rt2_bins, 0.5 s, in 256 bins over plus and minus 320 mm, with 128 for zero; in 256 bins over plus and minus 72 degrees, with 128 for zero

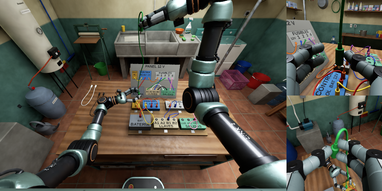R 583 -2 638, 28 87 -40, 94 -34 -6, 5, tips 0 -11 145, 12 11 146, -12 10 146. L 629 37 215, 31 -95 8, -95 -31 0, 32, tips 0 25 146, 12 -24 147, -12 -24 147. Base. Head 0 48. Camera 134 0 747, 67 0 -74, 0 -100 0

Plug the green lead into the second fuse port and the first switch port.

0 128 128 128 128 128 128 255 128 128 128 128 128 128 128 128 128 123 133 133 153 140 126 190 128 128 128 128 128 128 128 128 128 128 128 128 128 128
